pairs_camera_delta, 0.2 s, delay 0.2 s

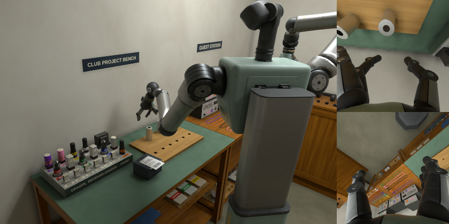R 640 -185 1402, -4 92 38, -99 2 -14, 126, tips 0 -75 145, 23 74 147, 0 74 147, -23 74 147. L -165 32 1622, -31 74 59, -65 29 -70, 52, tips 0 36 145, 23 -101 131, 0 -34 147, -23 -102 130. Base. Camera 845, 4 -92 -38

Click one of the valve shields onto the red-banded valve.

R: position x=+0 y=+0 z=+0 | L: position x=+79 y=-19 z=+61 rotation rx=+0.8 ry=-0.5 rz=+1.0 grip=+1 thumb thumb_x=+0 thumb_y=+0 thumb_z=+0 index index_x=+0 index_y=-2 index_z=-2 middle middle_x=+0 middle_y=+0 middle_z=+0 ring ring_x=+0 ring_y=+0 ring_z=+0 | base forward=+0 left=+0 turn_left=+0.0
